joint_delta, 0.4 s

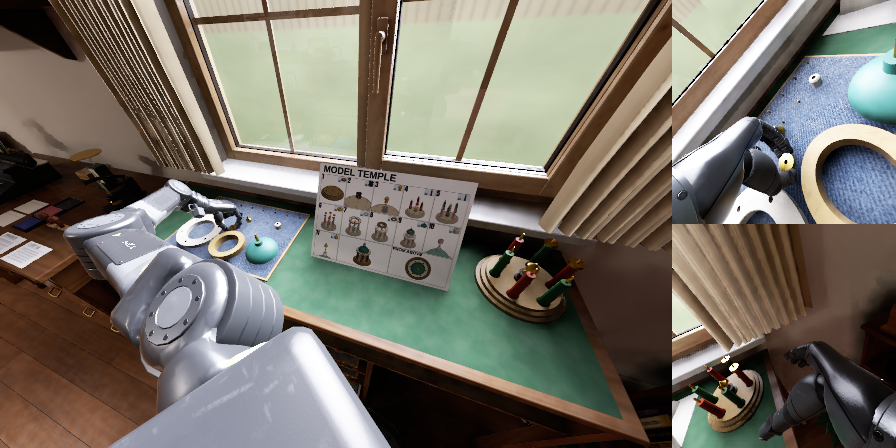R joints 70 50 -62 78 -78 41 -146, 626 -196 199, 1 80 -60, 100 -4 -4, 96, tips 15 -12 123, 21 106 124, 4 106 125, -13 107 122, -28 104 102. L joints 114 118 -123 47 130 -57 -74, 96 803 23, 0 0 -100, -98 -19 0, 20, tips 15 -28 124, 24 -62 126, 6 -65 125, -10 -40 64, -21 -39 58. Torso joints 268. Base. Head 54 41. Camera 70 70 583, 41 61 -68, 80 -59 -5

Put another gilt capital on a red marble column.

R500500500500501500499500 L467504538518493494517485t502484496i499508498m500506498r500500495l501500497 B500500500
